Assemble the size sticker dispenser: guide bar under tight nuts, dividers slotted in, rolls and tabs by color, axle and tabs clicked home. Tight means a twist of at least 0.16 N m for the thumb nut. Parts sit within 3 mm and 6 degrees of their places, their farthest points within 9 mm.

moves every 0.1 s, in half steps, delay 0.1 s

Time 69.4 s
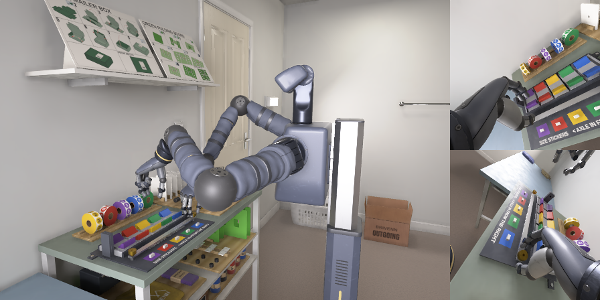C509 R467614548500600500443500418034t515522624i524571625m506571626r490540566l478539560e518505601 L439575490499600500592500461038t515480624i524427625m506427625r490460566l478461559e493548408

R500498500500480500500
hold
R500500500
hold
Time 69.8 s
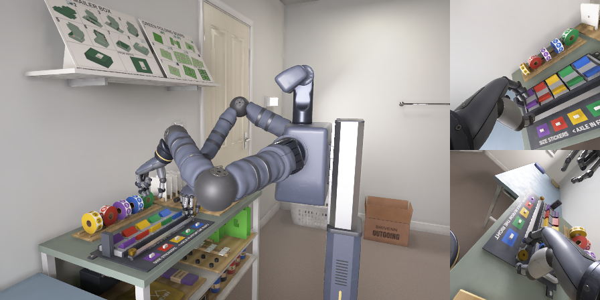C509 R467614548500600500455500411034t515522624i524571625m506571626r490540566l478539560e517506601 L439575490499600500592500461038t515480624i524427625m506427625r490460566l478461559e493548408

hold
Rt500505500i499495500m500494500
R500502500
Rt500505500i500495500m500494500e501504504
Rt500504500i500495500m500494500
Rt500504500i500495500m500494500
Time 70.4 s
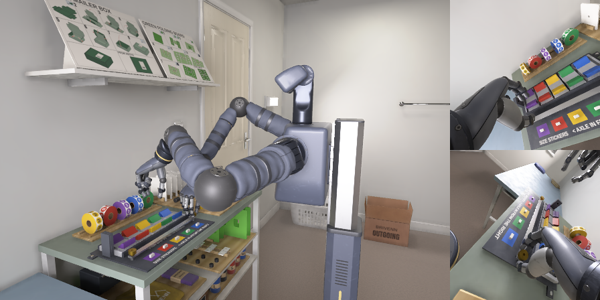C509 R467614548500600500454500411025t515526624i523567625m506566626r490540566l478539560e517507602 L439575490500600500592500461038t515480624i524427625m506427625r490460566l478461559e493548408

Rt500504500i500499500m500499499
R502500501t500501500i500498500m500497499
Rt501511497i499493498m500492497r500500498l501501499
Rt502521493i498488496m499487495r500500497l501500497
Rt503527489i498485494m499484492r500500497l501500497
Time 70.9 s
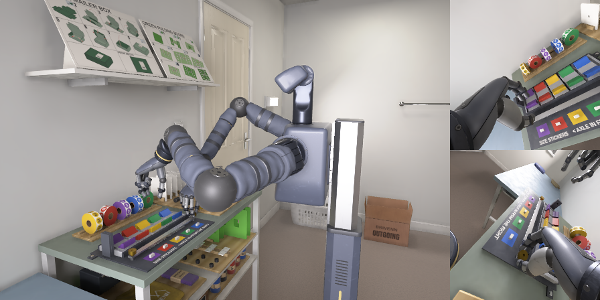C509 R467614548500600500454500411018t515530624i524563626m507563626r490540565l479539559e517507602 L439575490500600500592500461038t515480624i524427625m506427625r490460566l478461559e493548408

Rm499485493r500500497l501500497
Rt504527489i498485495m499484493r500500497
Rr500500497l500500498
Rr500500497l500500498
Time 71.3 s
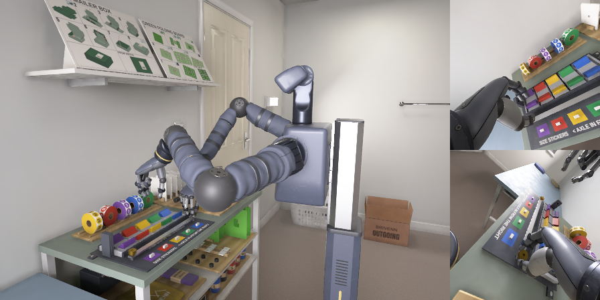C509 R467614548500600500454500411015t514532624i525562625m506562626r490540561l479539555e517507602 L439575490500600500592500461038t515480624i524427625m506427625r490460566l478461559e493548408

R501500498500524500500
R499498497500566500500r500501497l500501498
R501498498500598500500e506504525
R500500500502608501500t509528489l500501498
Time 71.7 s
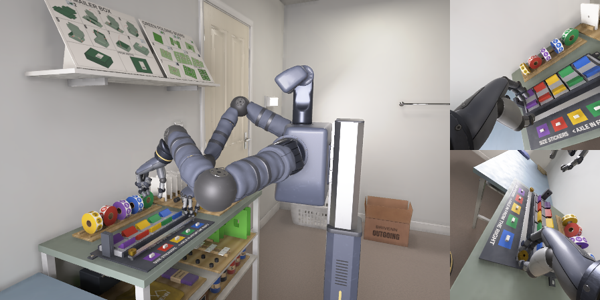C509 R467614547500600499429500429015t509530624i524559625m506562626r491540558l479540553e518506602 L439575490500600500592500461038t515480624i524427625m506427625r490460566l478461559e493548408

R501500504503584499500t512529489i497491496r499501499l500501499
R500500506502542501500t513528490m500481492l500501499
hold
Rt515526490i497490496m499480491r500502499
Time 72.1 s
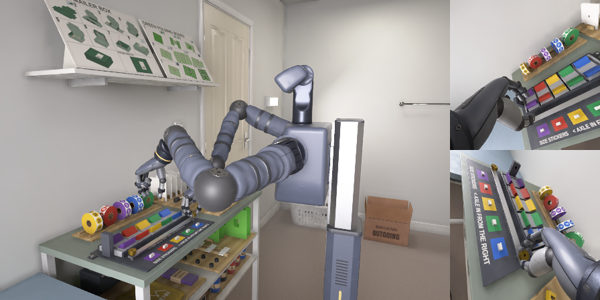C509 R467614547500600500405500470014t508533623i524559624m507564627r490541557l478541551e517510606 L439575489500600500592500461038t515480624i524427625m506427625r490460566l478461559e493548408

R499500504500502500500
Rt516526490i497489496m498479490l500501500
hold
R499500504500524500500t517526489e496516507
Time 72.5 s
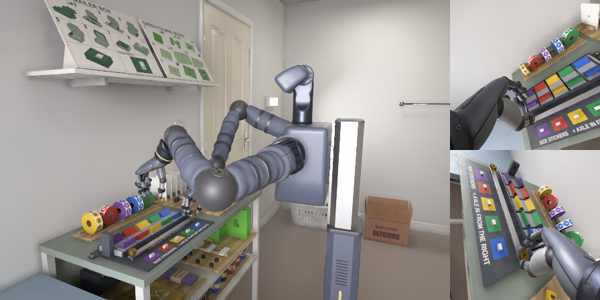C509 R467614547500600500404500471014t509533623i524559625m506564627r490543556l478542551e517510606 L439575490500600500592500461038t515480624i524427625m506427625r490460566l478461559e493548408

R497500503500564500500e484558516
R499500504500574500500e479572512
R500500506502544501500e487544506
hold
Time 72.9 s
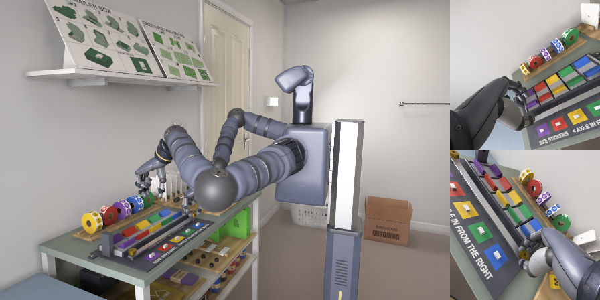C509 R467614547500600499400500508014t511533623i524559625m506564627r490543556l478542551e514519609 L439575490500600500592500461038t515480624i524427625m506427625r490460566l478461559e493548408

hold
R500500506t516526489
R500500506501512498500e497510501
R498500506501532498500e491536501
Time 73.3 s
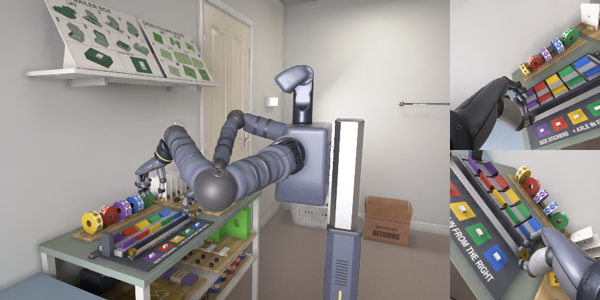C509 R467614547500600500401500510014t511533623i525559625m506564627r490543556l478542551e514521609 L439575490500600500592500461038t515480624i524427625m506427625r490460566l478461559e493548408

R500500506500538500500e489544496
R500500506502524501500t517527489m499479490
R500500506502510501500
hold
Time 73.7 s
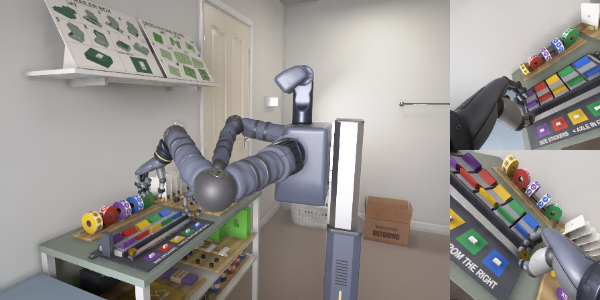C509 R467614546500600500404500528014t511533623i525558625m505564627r490543556l478542551e512528608 L439575489500600500592500461038t515480624i524427625m506427625r490460566l478461559e493548408

hold
Rt510515495i498494498m501488495
Rt501501500i500499500m500499500
Rt500499500i500501500m500501500
Rt501497500i500503500m499502500
Rt501496500i500504500m500503499
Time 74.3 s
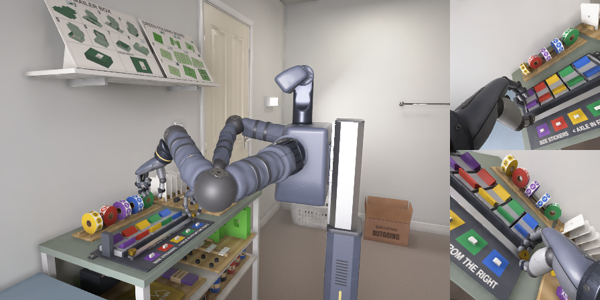C509 R467614546500600500404500529017t510531623i526560625m504567627r490543556l478542551e512528608 L439575489500600500592500461038t515480624i524427625m506427625r490460566l478461559e493548408

Rt502493500i500508500m500505499r500499502l500499501
Rt503490501i499514500m501508499r500497503l501498503
Ri498514500m502505499r500497504l501498506
Rt502496500i498507500m502501499r500499506l500499503
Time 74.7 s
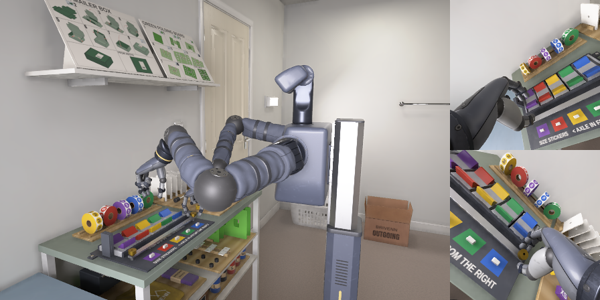C509 R467614547500600500405500530035t513523624i525571625m505574626r490541558l478540553e512528608 L439575490500600500592500461038t515480624i524427625m506427625r490460566l478461559e493548408

Rt502499500i499500500r500500505l500500502
Rr500500504l500500502
R500498500
Rr500500502
R500498500l501500501
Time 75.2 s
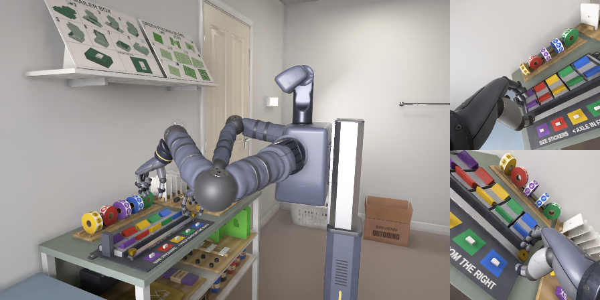C509 R467614547500600500404500529038t515520624i524574625m506574625r490540565l478540558e512528608 L439575490500600500592500461038t515480624i524427625m506427625r490460566l478461559e493548408

R500494500
R500486500l500500501
R500480500l500499501
R502474501
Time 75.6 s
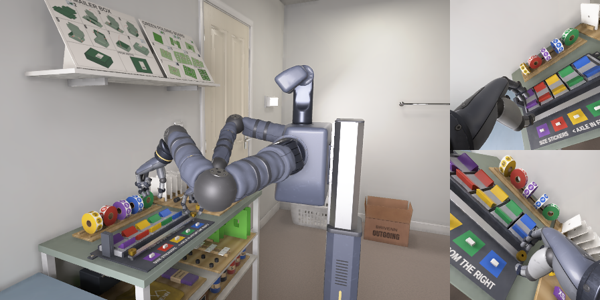C509 R467612547500600500404500529038t515520624i524574625m506574625r490540566l478540559e512527608 L439575490500600500592500461038t515480624i524427625m506427625r490460566l478461559e493548408

R502474501
R500482500
hold
hold
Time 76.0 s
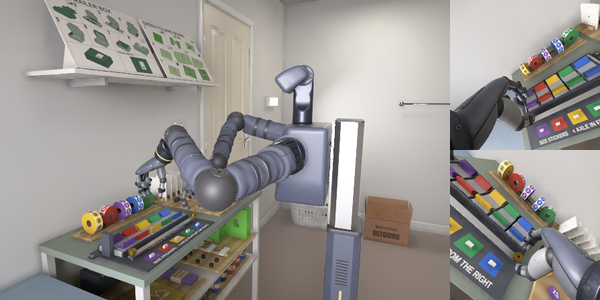C509 R467608547500600500404500529038t515520624i524574625m506574625r490540566l478539559e513524609 L439575490500600500592500461038t515480624i524427625m506427625r490460566l478461559e493548408

R500500500
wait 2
R501480504
R502462518
R506450551500502500500
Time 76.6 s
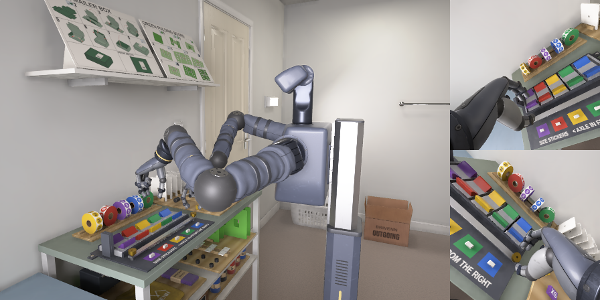C509 R467605548500600500404500529038t515520624i524574625m506574625r490540566l478539559e514523610 L439575490500600500592500461038t515480624i524427625m506427625r490460566l478461559e493548408

R511448586
R517450611498504499500
R524458624
R528464625500504500500
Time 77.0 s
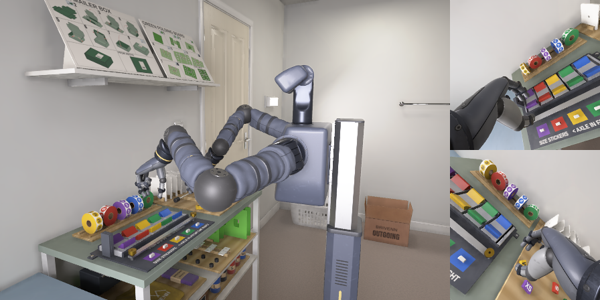C509 R470595567500600499405500532038t515520624i524574625m506574625r490540566l478539559e525516624 L439575490500600500592500461038t515480624i524427625m506427625r490460566l478461559e493548408

R532468625
R539470623500504500500
R545472623500504500500e618500569
R550474622501504498500e623506560
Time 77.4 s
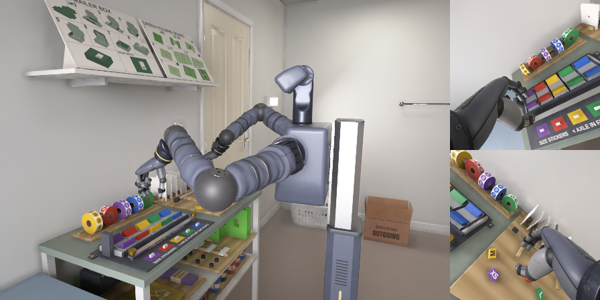C509 R476588591500600499406500533038t515520624i524574625m506574625r490540566l478539559e547514644 L439575490500600500592500461038t515480624i524427625m506427625r490460566l478461559e493548408

R553476619501504498500e624516550
R558478616500504500500
R563478614502504501500
R567480609503504499500e625564525
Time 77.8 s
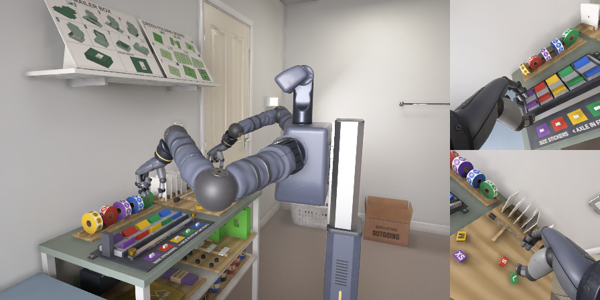C509 R489583620500600499407500536038t515520624i524574625m506574625r490540566l478539559e575518655 L439575490500600500592500461038t515480624i524427625m506427625r490460566l478461559e493548408

R564482598501504498500e612564512
R554488577
R537490553500502500500
R521494530
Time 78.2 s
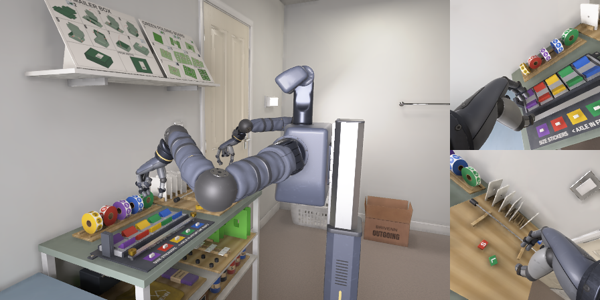C509 R502579638500600499408500538038t515520624i524574625m506574625r490540566l478539559e599530658 L439575490499600500592500461038t515480624i524427625m506427625r490460566l478461559e493548408

R510498514
R503498505
hold
hold
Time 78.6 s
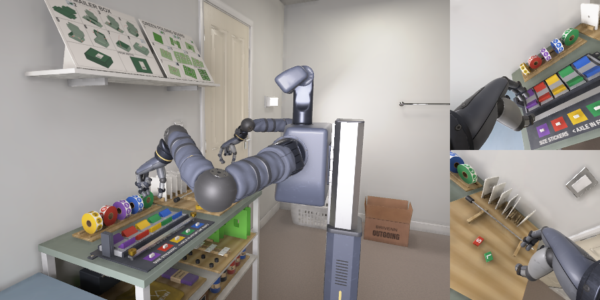C509 R504579641500600499408500539038t515520624i524574625m506574625r490540566l478539559e603533658 L439575490499600500592500461038t515480624i524427625m506427625r490460566l478461559e493548408

hold
B500500503
B500500514
B500500529
R497500497 L499500496 B500500545
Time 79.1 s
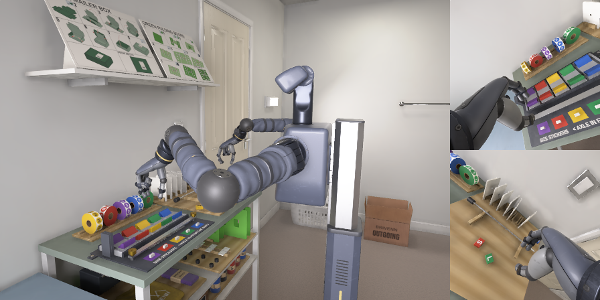C509 R501579640500600499407500537038t515520624i524574625m506574625r490540566l478539559e601533658 L440575486500600500593500463038t515480624i524427625m506427625r490460566l478461559e495548407

B500500556
B500500565
L501500498 B500500570
R500500500 B500500573
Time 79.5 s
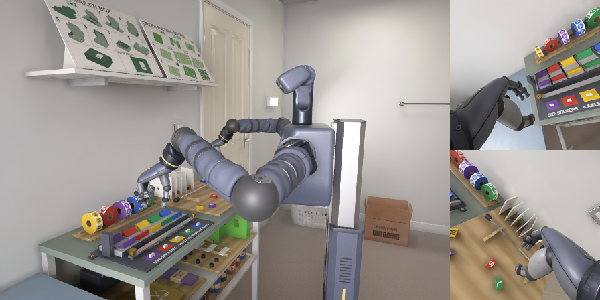C509 R481579623500600499402500520038t515520624i524574625m506574625r490540566l478539559e579533660 L448575462500600500598500480038t515480624i524427625m506427625r490460566l478461559e514548395

L503500499 B500500572
B500500568
B500500559
L499498502 B500500548
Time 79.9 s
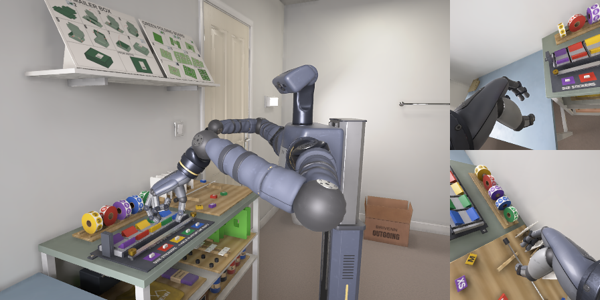C509 R461579600500600500400500499038t515520624i524574625m506574625r490540566l478539559e549533656 L463575435500600500600500501038t515480624i524427625m506427625r490460566l478461559e542548383

B500500535
R501500503 L499498504 B500500521
R501500503 L499500504 B503500507
R503500505 L499500504 B513500500
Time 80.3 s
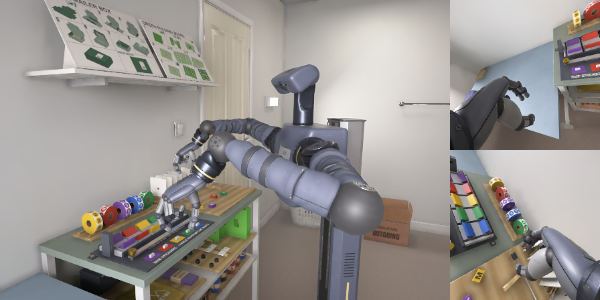C509 R454579588500600500401500490038t515520624i524574625m506574625r490540566l478539559e533533651 L471575425500600500599501510038t515480624i524427625m506427625r490460566l478461559e557548380

B527500499
R492504499 B534500500
B530500501
B516500500
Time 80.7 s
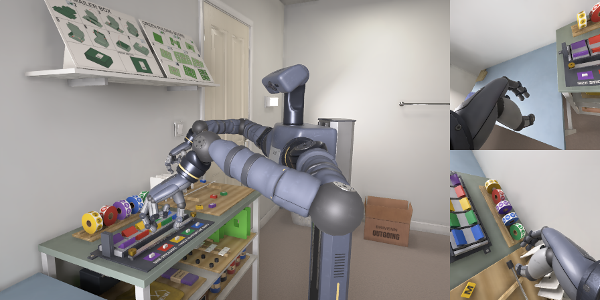C509 R443579588500600499401500490038t515520624i524574625m506574625r490540566l478539559e524533650 L459575424500600500600500510038t515480624i524427625m506427625r490460566l478461559e548548379

B503500491
B498500477
R517492506 B499500466
L496500505 B500500470
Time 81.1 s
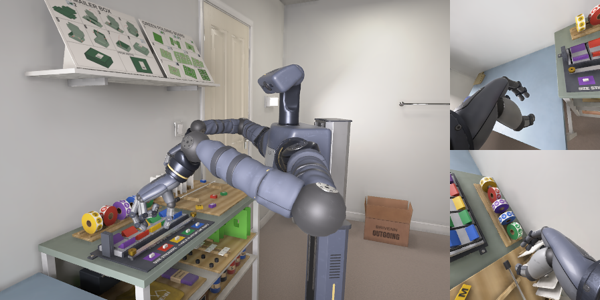C509 R445578593500600500400500494038t515520624i524574625m506574625r490540566l478539559e524533651 L455574428499600500600501506038t515480624i524427625m506427625r490460566l478461559e540548379

B500500484
R493504496 L495504496
R504496495
hold
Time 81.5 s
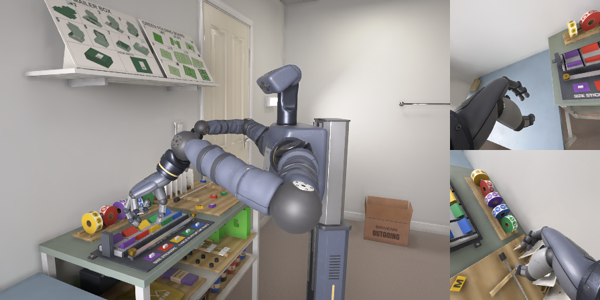C509 R447579598501600499400500498038t515520624i524574625m506574625r490540566l478539559e532533654 L449575434500600500600500501038t515480624i524427625m506427625r490460566l478461559e532548381

hold
hold
hold
L501500498
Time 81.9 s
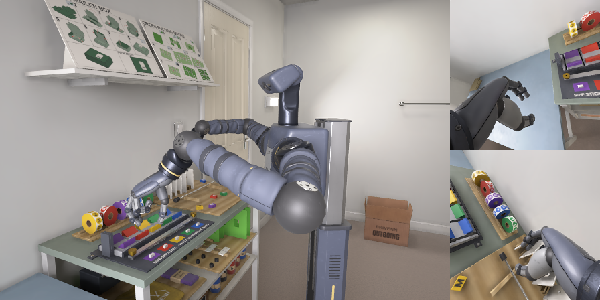C509 R447579598500600499400500498038t515520624i524574625m506574625r490540566l478539559e532533654 L450575433500600500600500502038t515480624i524427625m506427625r490460566l478461559e532548381

hold
hold
R499480502
R500462500
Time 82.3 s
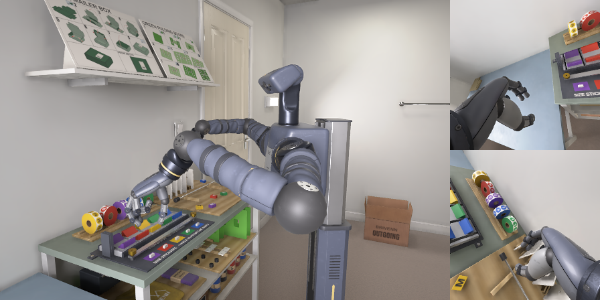C509 R447578598500600499400500498038t515520624i524574625m506574625r490540566l478539559e532533654 L450575433500600500600500502038t515480624i524427625m506427625r490460566l478461559e532548381

R501452498
R501454498
R500470500
hold
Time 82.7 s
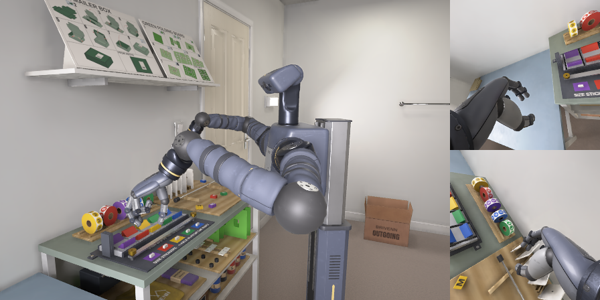C509 R447569598500600499400500498038t515520624i524574625m506574625r490540566l478539559e531531653 L450575433500600500600500502038t515480624i524427625m506427625r490460566l478461559e532548381

hold
hold
hold
R501500496498500499500
R501502490492502497500
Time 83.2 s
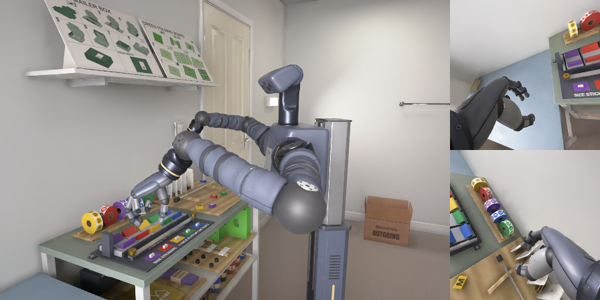C509 R447568598500600499400500498038t515520624i524574625m506574625r490540566l478539559e531531653 L450575433500600500600500502038t515480624i524427625m506427625r490460566l478461559e532548381

R501506479484504497500
R503508467474506496500
R505506455466508493500
R506504445458510488500
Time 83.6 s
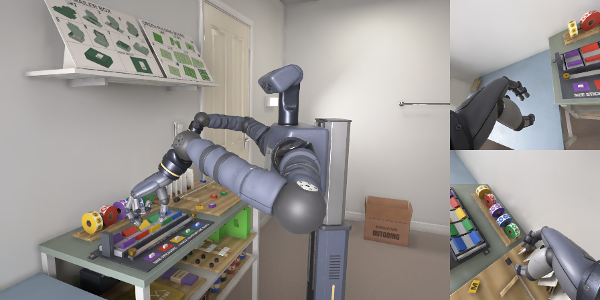C509 R448570592503599485400503501038t515520624i524574625m506574625r490540566l478539559e531531653 L450575433500600500600500502038t515480624i524427625m506427625r490460566l478461559e532548381

R506500437448514485500
R507494429441520480500
R506486426434524476500
R504478425426528469500e492516499
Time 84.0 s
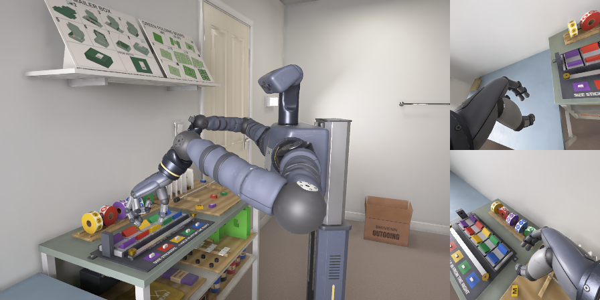C509 R450568576511584447402518510038t515520624i524574625m506574625r490540566l478539559e529532653 L450575433500600500600500502038t515480624i524427625m506427625r490460566l478461559e532548381

R501466429420532463500e492520499
R493456434415536457500e492520499
R482448446412540449500e492518499
R473442461406544441500e494522500
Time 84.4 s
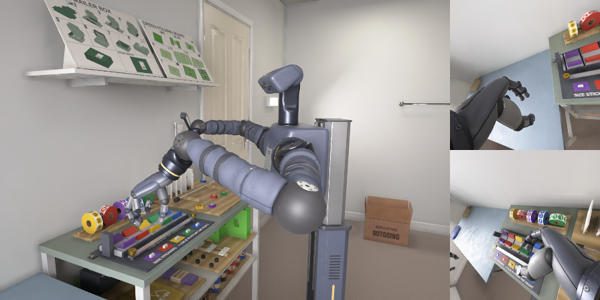C509 R449559560510536407416553511038t515520624i524574625m506574625r490540566l478539559e528536653 L450575433500600500600500502038t515480624i524427625m506427625r490460566l478461559e532548381

R460440480402548433500e496524501
R446446503400550426500e496524501
R437458525398552421500e496524501
R430472544395552416500e499522502
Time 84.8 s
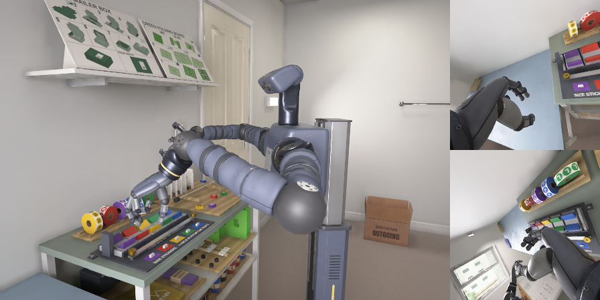C509 R438544557474468409453587482038t515520624i524574625m506574625r490540566l478539559e526540653 L450575433500600500600500502038t515480624i524427625m506427625r490460566l478461559e532548381

R442480546391550415500e502518501
R468478532394544420500
R498478512399536424500
R516488501400530426500
